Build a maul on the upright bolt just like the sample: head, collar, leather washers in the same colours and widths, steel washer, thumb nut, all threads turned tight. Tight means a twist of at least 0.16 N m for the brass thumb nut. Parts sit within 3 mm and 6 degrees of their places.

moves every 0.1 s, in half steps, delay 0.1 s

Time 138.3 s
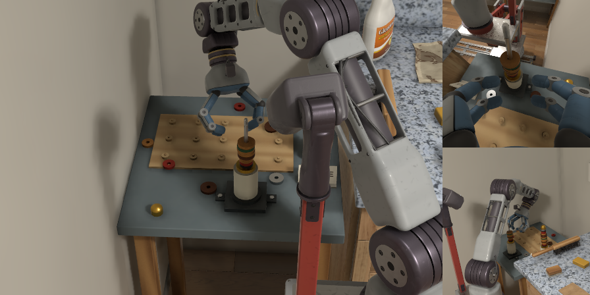C540 R500748557519570432404500473047t519469631i518531631m482532631r482469630e537663529

R459560473500460500500
R461556473502464500500
R465550474502470500500
R473540480500482500500
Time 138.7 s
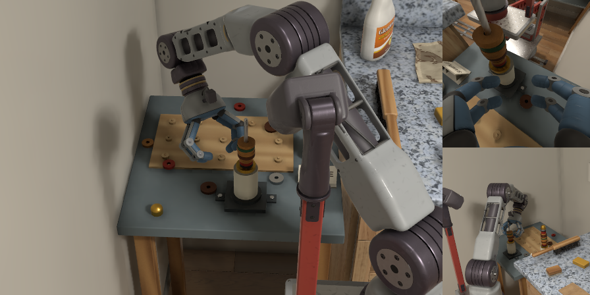C540 R492760552537570440415500448047t519469631i518531631m482532631r482469630e525670528

R482528486500492500500
R491516492
hold
hold
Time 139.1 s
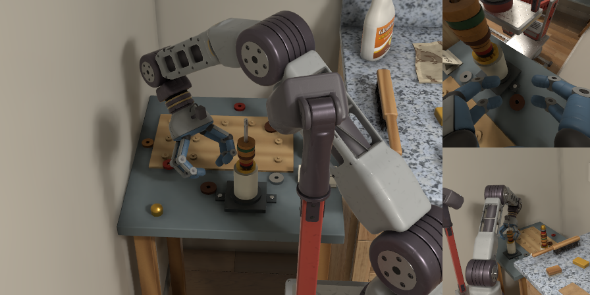C540 R489766549542571443420501441047t519469631i518531631m482532631r482469630e520674527

hold
hold
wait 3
R500514500
R500530500
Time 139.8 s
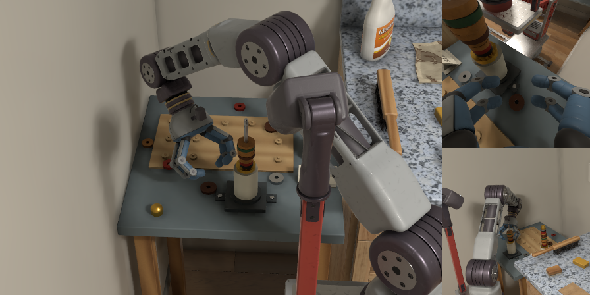C540 R489767549542571443419500441047t519469631i518531631m482532631r482469630e520674527

R500544502
R500546500
R500542500
R500532500i500498500m500498500r500502500
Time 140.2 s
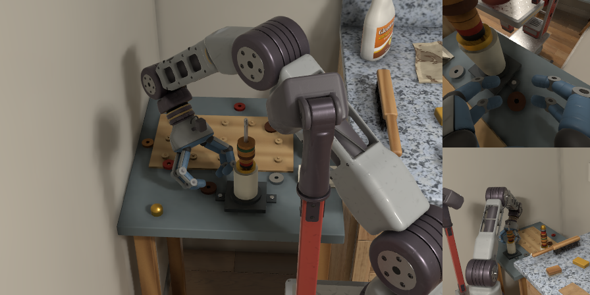C540 R489776549542570443419501441047t519469631i518531631m482532631r482469630e518678529

R500522500t500504500i500495500m500495500r500505500
R500514500t500508500i500491500m500491500r500508500
R500506500t500510500i500489500m500489500r500510500
Rt500511500i500488500m500488500r500512500
